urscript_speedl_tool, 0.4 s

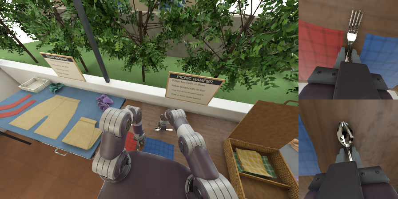R 131 945 444, 0 100 0, 6 0 100, 24. L -82 945 322, 1 100 0, 96 -1 -28, 22. Base. Head 15 48. Camera 961, 0 75 67, 100 0 0

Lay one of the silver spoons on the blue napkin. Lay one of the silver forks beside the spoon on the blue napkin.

speedl(in_tool([-0.001, 0.000, 0.000, 0.01, 0.02, 0.00]), a=5) # right
rq_move(254) # right
speedl(in_tool([-0.001, -0.001, 0.000, 0.00, 0.02, 0.00]), a=5) # left
rq_move(254) # left
set_base([0.000, 0.000, 0.000])
set_head([0.00, 0.00])
